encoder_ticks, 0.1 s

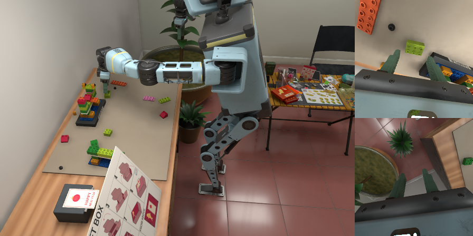R joints 112 70 -71 134 104 -104 77, 338 -297 202, 0 0 -100, 19 98 0, 39. L joints 107 11 -89 45 80 -81 51, 682 152 68, 14 4 -99, -29 96 0, 63. Torso joints 446. Base. Camera 77 1271 963, 13 -72 -68, -98 -18 1
3324,2847,1238,3578,3228,870,2923,39,3267,2177,1034,2560,2961,1122,2628,63,446,0,0,2048

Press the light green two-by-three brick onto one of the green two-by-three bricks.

3324,2847,1238,3578,3228,870,2923,39,3253,2174,1032,2554,2950,1137,2638,63,446,0,0,2048
